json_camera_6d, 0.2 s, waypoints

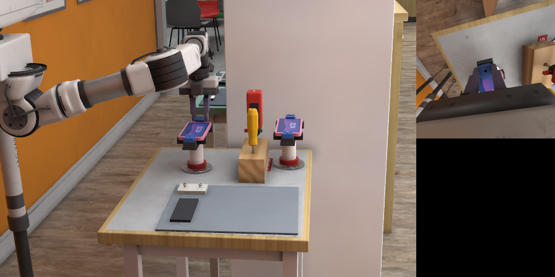R -23 -65 1958, 4 95 31, 99 1 -17, 25. Base. Camera 665, -3 -95 -30
{"arm": {"position": [-0.023, -0.065, 1.958], "rotation": [0.160, -0.313, 0.936, 0.986, 0.009, -0.165], "gripper": 0.025}, "base": [0.000, 0.000, 0.000]}

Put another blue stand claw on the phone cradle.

{"arm": {"position": [-0.023, -0.063, 1.958], "rotation": [0.159, -0.313, 0.936, 0.986, 0.010, -0.164], "gripper": 0.000}, "base": [0.000, 0.000, 0.000]}
